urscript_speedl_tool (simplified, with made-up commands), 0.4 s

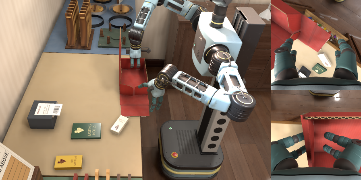R 43 948 1304, 0 100 0, 7 0 -100, 35, tips 19 -26 110, 19 26 110, -19 26 110, -19 -26 110. L 111 866 943, -27 90 33, 43 42 -80, 112, tips 18 66 131, 19 -66 131, -19 -65 131, -19 66 131. Base. Camera 1803, 3 66 75, 100 -5 0

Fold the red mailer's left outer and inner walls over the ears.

right: speedl(in_tool([0.000, 0.000, 0.000, 0.00, 0.00, 0.00]), a=5)
right: rq_move(4)
right: set_thumb([0.000, -0.096, 0.046])
right: set_index([0.000, 0.093, 0.048])
right: set_middle([0.000, 0.093, 0.048])
right: set_ring([0.000, -0.093, 0.046])
left: speedl(in_tool([0.000, 0.000, 0.000, 0.00, 0.00, 0.00]), a=5)
left: rq_move(0)
left: set_thumb([0.000, 0.000, 0.000])
left: set_index([0.000, 0.000, 0.000])
left: set_middle([0.000, 0.000, 0.000])
left: set_ring([0.000, 0.000, 0.000])
set_base([0.000, 0.000, 0.000])
